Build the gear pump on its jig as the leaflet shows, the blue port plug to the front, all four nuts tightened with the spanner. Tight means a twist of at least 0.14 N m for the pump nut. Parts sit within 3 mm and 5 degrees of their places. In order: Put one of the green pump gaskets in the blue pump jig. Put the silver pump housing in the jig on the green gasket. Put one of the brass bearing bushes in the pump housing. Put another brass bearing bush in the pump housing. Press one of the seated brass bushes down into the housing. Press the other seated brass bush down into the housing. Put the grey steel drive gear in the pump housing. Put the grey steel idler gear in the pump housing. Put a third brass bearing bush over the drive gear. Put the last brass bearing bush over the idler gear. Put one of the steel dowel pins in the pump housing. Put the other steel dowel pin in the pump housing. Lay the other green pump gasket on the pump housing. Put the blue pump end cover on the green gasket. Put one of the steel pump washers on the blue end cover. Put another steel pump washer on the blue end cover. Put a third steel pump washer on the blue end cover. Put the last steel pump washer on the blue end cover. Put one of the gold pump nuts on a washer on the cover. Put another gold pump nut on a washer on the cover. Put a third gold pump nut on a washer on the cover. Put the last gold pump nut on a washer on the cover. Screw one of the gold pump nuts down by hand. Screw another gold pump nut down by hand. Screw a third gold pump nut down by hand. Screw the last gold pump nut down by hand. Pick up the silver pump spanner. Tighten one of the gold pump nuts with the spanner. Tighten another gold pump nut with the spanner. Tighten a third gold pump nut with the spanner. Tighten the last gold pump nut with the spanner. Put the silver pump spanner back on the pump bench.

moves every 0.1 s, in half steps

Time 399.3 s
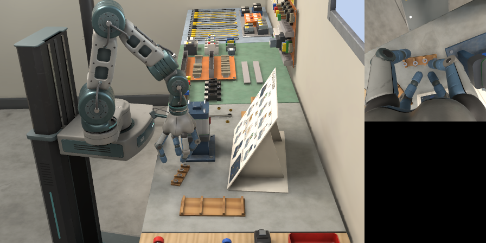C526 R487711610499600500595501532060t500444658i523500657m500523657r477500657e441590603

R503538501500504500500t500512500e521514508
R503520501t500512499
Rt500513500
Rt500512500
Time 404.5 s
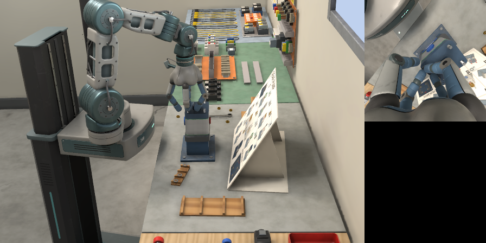C526 R494680642500600500600500494042t500470657i509500651m500530657r491500651e437588606

hold
Rt500501500i490500494m500499500r510500494
Rt500505500i512500506m500495500r488500506
hold
Rt500501499i514500505m500499499r486500505
R500498500t500501500i510500502m500498500r490500502
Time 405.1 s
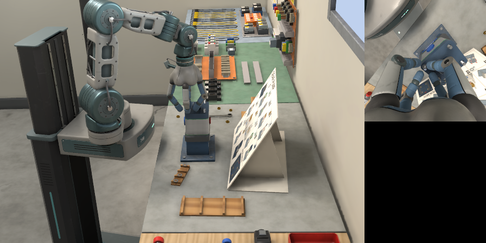C526 R494680642501600500600499494034t500474657i519500656m500527657r480500656e437588606

R500492500i506500501r494500501
R500484500
R500480500
R500482500
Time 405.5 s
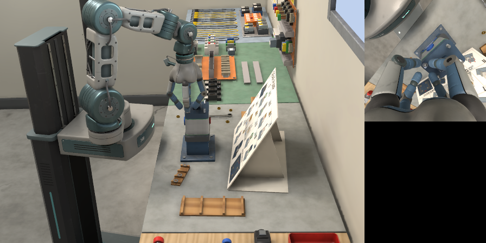C526 R494677642501600500600499494032t500474657i525500657m500525657r475500657e436588606

R500488500
hold
hold
R499498498t500501500i499500500m500499500r501500500
